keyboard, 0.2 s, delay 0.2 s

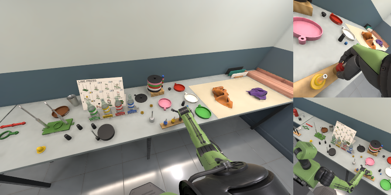R 308 730 509, 0 100 -1, 59 0 80, 26, tips 15 25 124, 24 67 125, 6 66 126, -10 40 65. Base. Camera 783, 0 69 73, 100 0 0

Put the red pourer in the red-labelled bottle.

> a14 r23 w7 q1 x16 thumb 0 2 -1 index -1 -1 -1 middle 0 -2 0 ring 0 0 -2
